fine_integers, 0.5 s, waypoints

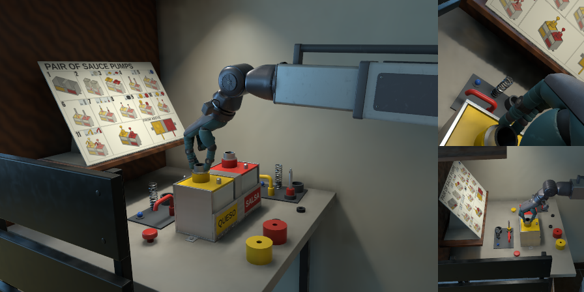R 762 -107 166, -1 1 -100, 96 -26 -1, 23, tips 15 25 122, 24 64 123, 7 64 122, -8 28 64, -18 31 56. Base. Camera 385 603 388, 40 -89 -22, -91 -41 -3
76195,-10679,16567,-24904,-19027,24,2349,1528,2522,12170,2440,6351,12296,671,6392,12228,-825,2848,6397,-1761,3066,5649,0,0,0

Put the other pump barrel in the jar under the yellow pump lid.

76244,-10669,16647,-24731,-19189,-1,2543,1522,2406,12170,2441,6456,12296,654,6494,12230,-923,2848,6399,-1861,3066,5649,9,-1,0
